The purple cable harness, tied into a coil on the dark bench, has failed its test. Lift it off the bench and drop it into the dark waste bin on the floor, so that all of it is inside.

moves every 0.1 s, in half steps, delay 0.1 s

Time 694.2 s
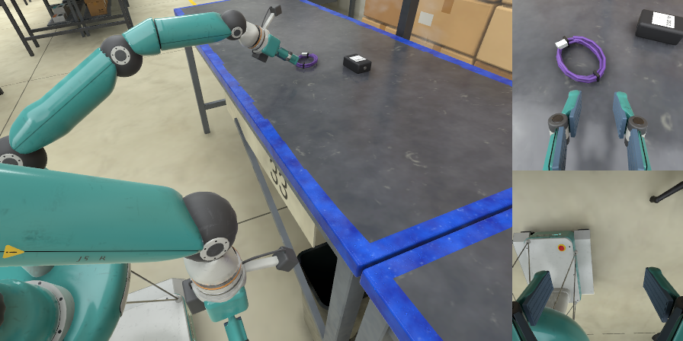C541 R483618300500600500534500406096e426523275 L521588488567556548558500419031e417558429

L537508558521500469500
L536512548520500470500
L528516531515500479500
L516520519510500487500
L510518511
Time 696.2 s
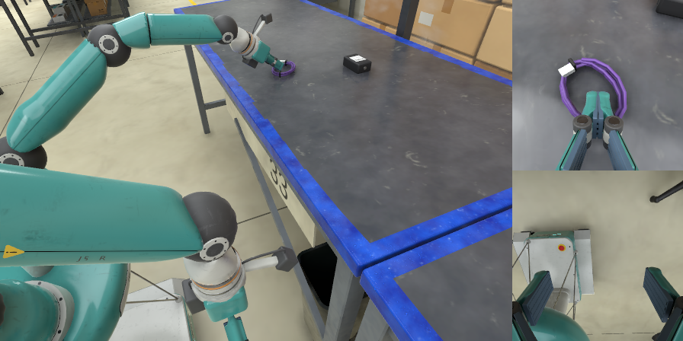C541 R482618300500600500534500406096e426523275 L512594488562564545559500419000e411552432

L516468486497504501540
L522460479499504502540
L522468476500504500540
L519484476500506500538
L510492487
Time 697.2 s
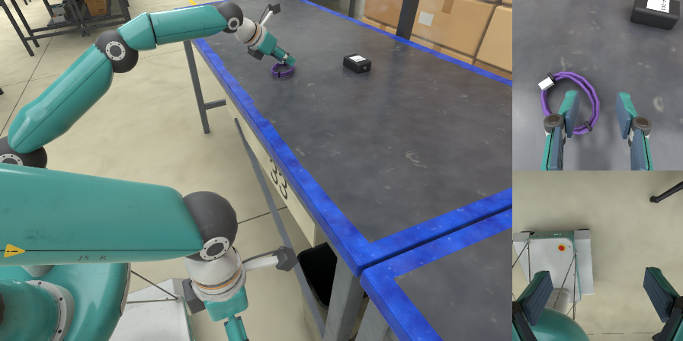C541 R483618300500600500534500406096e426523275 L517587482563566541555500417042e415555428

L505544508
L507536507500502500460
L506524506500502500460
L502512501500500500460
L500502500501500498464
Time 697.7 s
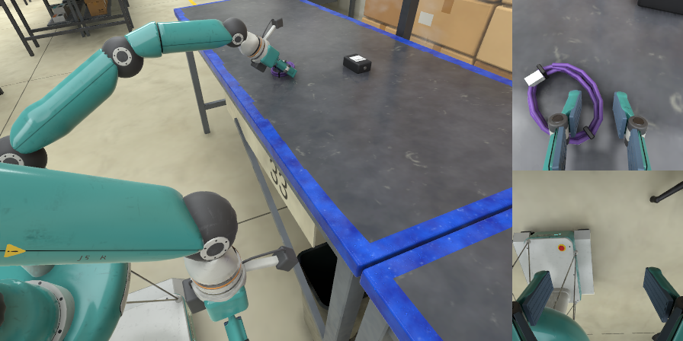C541 R483618300500600500534500406096e426523275 L519597484563566541555500416031e417559430

L501502498500500500500
hold
hold
L498498499
L498490499
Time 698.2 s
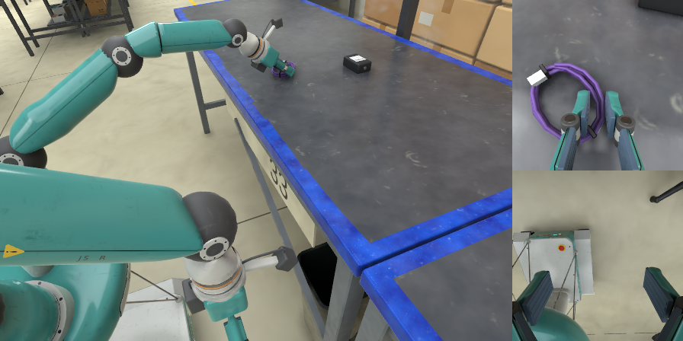C541 R482618300500600500534500406096e426523275 L519597484564565541555500416017e417558430

L493474496
L487456490
L478450486
L474454484
L483472490
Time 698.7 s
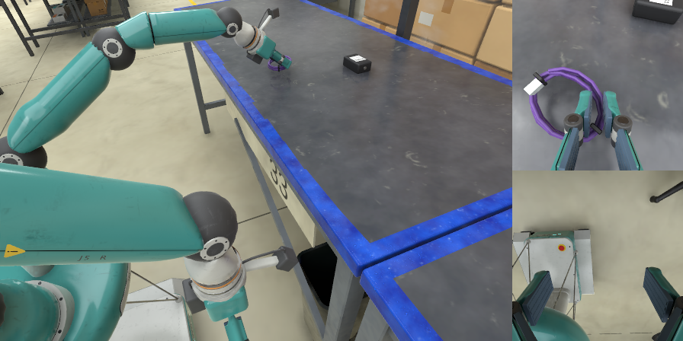C541 R483618300500600500534500406096e426523275 L516589482563565541555500416012e414553429

L493488496
hold
hold
hold
hold
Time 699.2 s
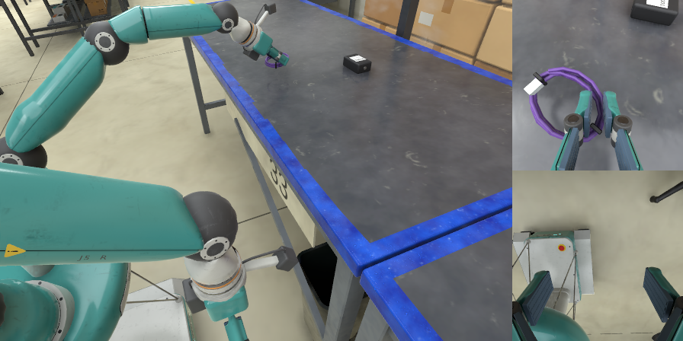C541 R483618300500600500534500406096e426523275 L514587481563566541555500416012e411550429

L483494485501502503500
L464490466500504507500
L443482444501506510500
L428484433501508514500
L423488427501510514500
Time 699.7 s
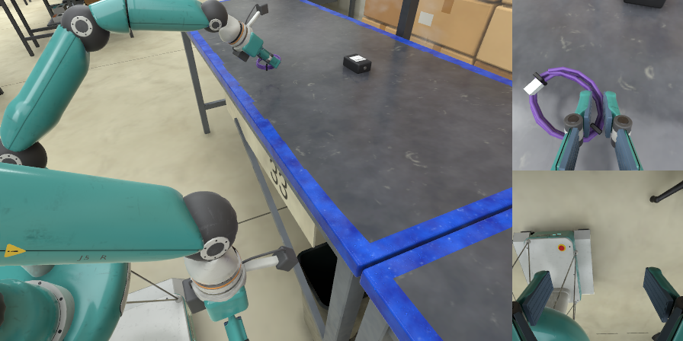C541 R483618300500600500534500406096e426523275 L505585472561569540552503414012e404540427

L422492424502510513500
L423494423502510513500
L423498423502510513500
L426504422503512511500
L430510420503512511500
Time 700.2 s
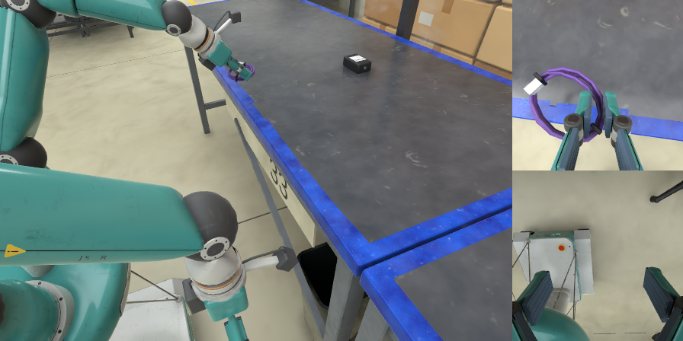C541 R483618300500600500534500406096e426523275 L484584451557574536542511410012e384525421

L436518417502512513500
L442526415502514513500
L453538415504516512500
L466550414504518512500
L484564418503518514500
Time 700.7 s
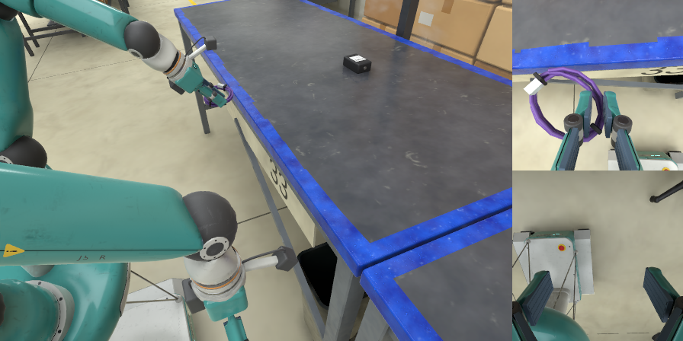C541 R482618300500600500534500406096e426523275 L469592428554579531528518406012e372519415

L501574426503518514500
L514578431503520514500
L519580434504520512500
L521582438505518510500
L522584441504518509500
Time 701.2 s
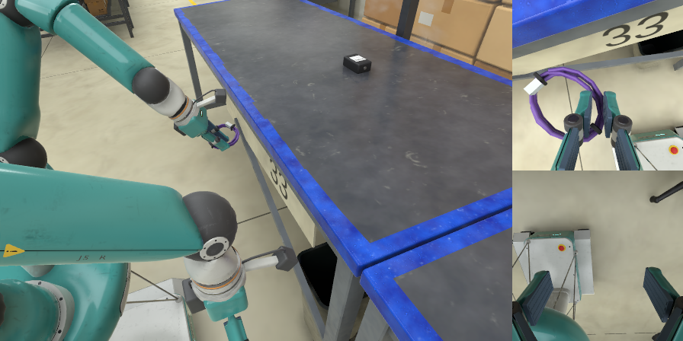C541 R482618300500600500534500406096e426523275 L471611410549583526510524403012e385521411

L523584444502520508500
L522584445501522505500
L521582443501524503500
L521582443501526503500
L524582442502526501500
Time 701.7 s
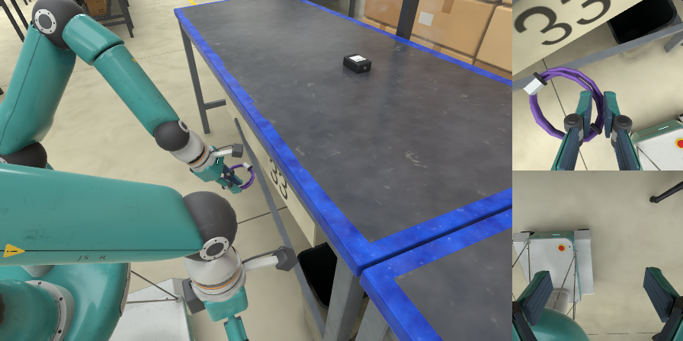C541 R482618300500600500534500406096e426523275 L478638393547586517487526404012e406532404

L530582443502524501500
L536580445501524498500
L541576448502524497500
L549574450501522494500
L557572453503522490500
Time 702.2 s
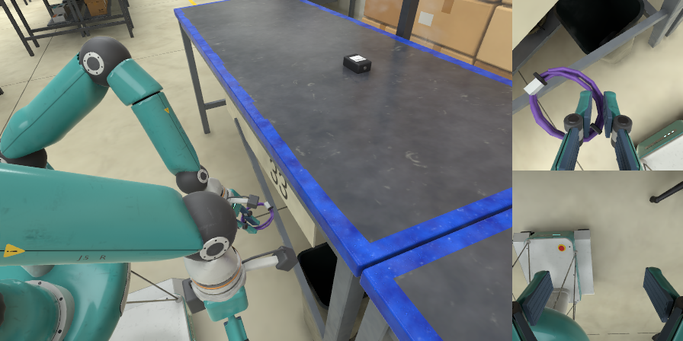C541 R483618300500600500534500406096e426523275 L487661377550586508465528411012e424549396

L564568457503520488500
L568564457504520486500
L572562459503520483500
L576560464503520480500
L582558470504520479500
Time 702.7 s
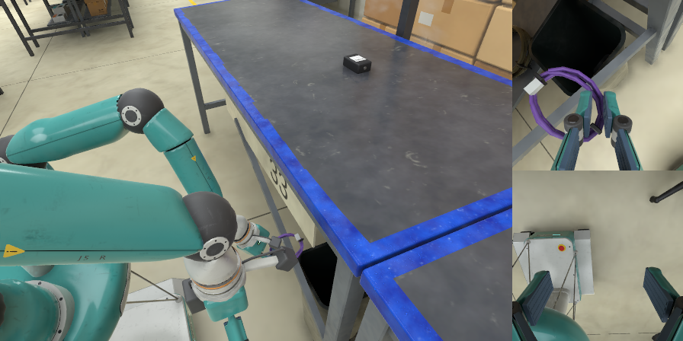C541 R483618300500600500534500406096e426523275 L505681365560580500452536420012e436572388

L586556475504518479500
L587552488502514478500
L588548502500510477500
L582538519499504478500
L571528534494496482500
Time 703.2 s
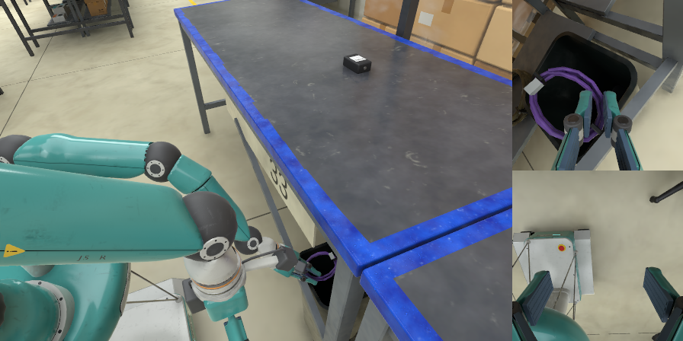C541 R483618300500600500534500406096e426523275 L528698361573568493450547427012e439603383

L553512539489492487500
L539500540490490489500
L529492534493492493500
L516492524493494496500
hold
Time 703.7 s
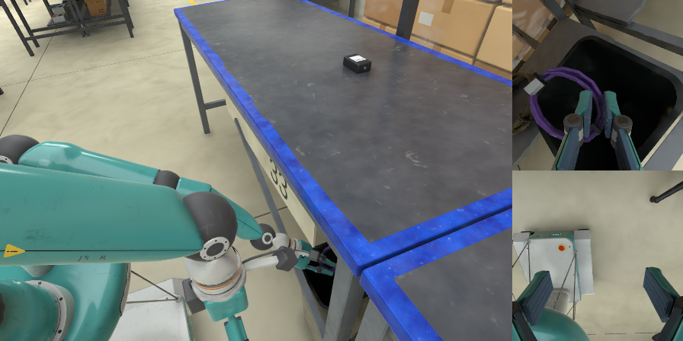C541 R483618300500600500534500406096e426523275 L539701370580560492459545421012e434625383

L502494504
hold
hold
L500496500498500499540
L500496500498500499540
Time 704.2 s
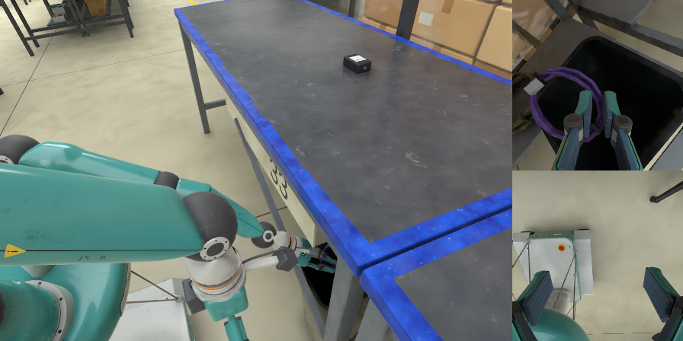C541 R483618300500600500534500406096e426523275 L540700371580559493460544420012e434626384

L497498501500500500540
L497496501500500500540
hold
L500498500
hold
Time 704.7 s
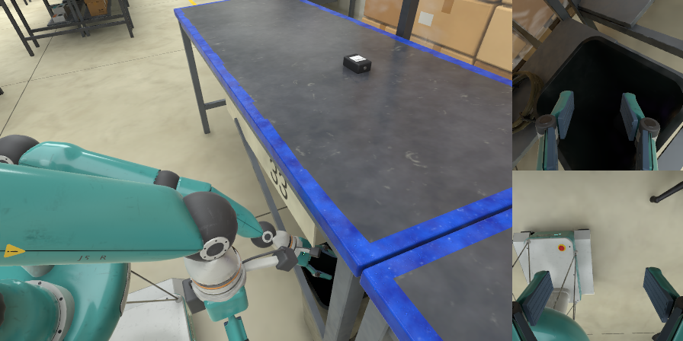C541 R483618300500600500534500406096e426523275 L540700371580559492460544420056e434625384

hold
hold
hold
L491498488508504502500
L482498475516508505500
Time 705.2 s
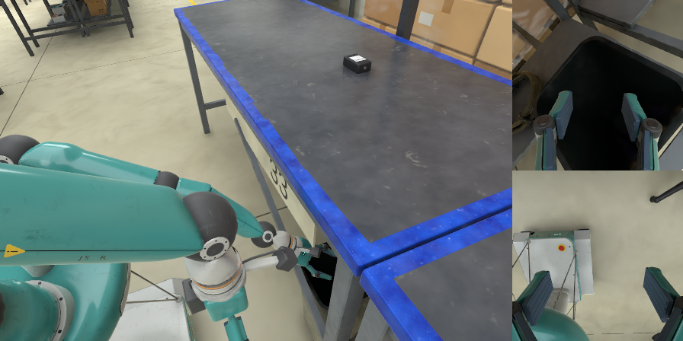C541 R483618300500600500534500406096e426523275 L540701371580559492459544420056e434626384

L468492464516510508500
L453484462514510511500
L437474469511506516500
L427470481505498519500
L421458494499492521500
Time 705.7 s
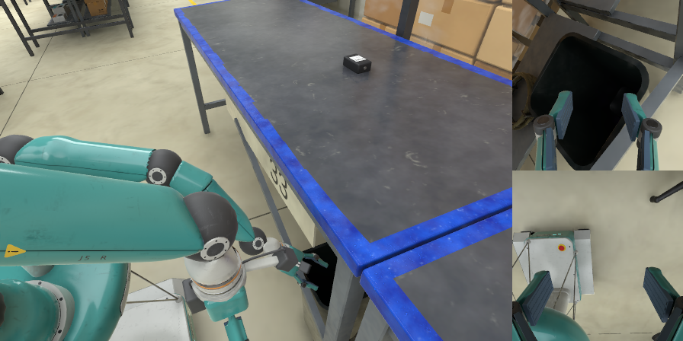C541 R483618300500600500534500406096e426523275 L528697362573568495449549429056e438608383

L421450503499488521540
L435452507499488518500
L455464505497490512500
L476482504499494506500
hold
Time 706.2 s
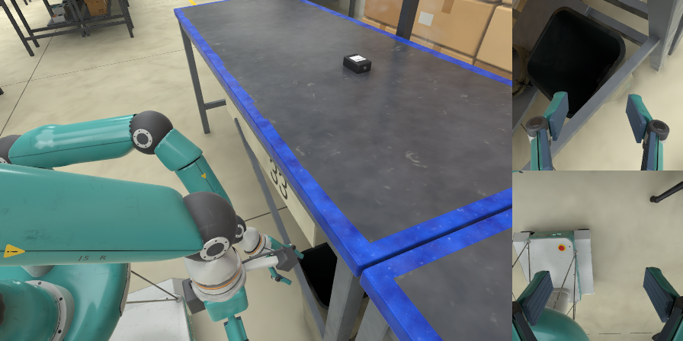C541 R483618300500600500534500406096e426523275 L511687363563578499449540424071e438584385

L498496499
hold
L500496500
hold
hold
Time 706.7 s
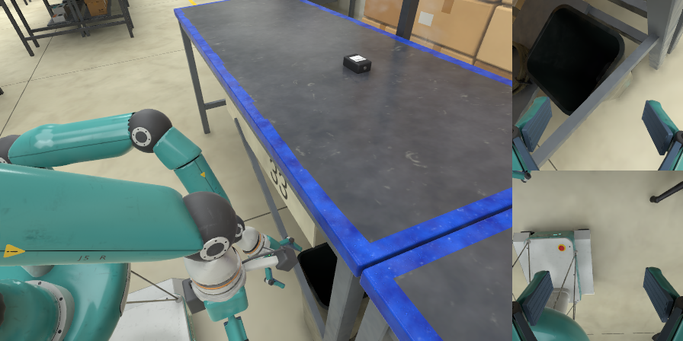C541 R483618300500600500534500406096e426523275 L511687363562578500449540424096e438583385

hold
hold
hold
hold
hold
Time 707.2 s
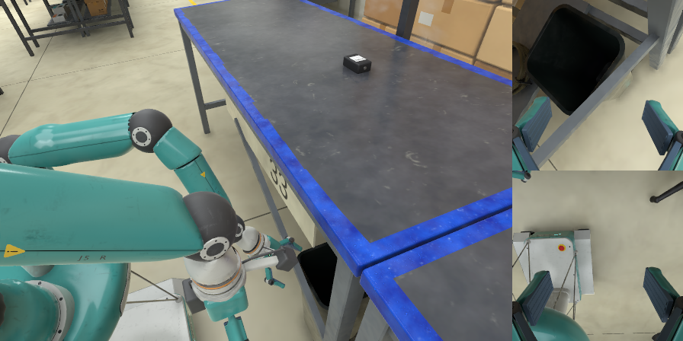C541 R483618300500600500534500406096e426523275 L511687363562578500449540424096e438583385

done
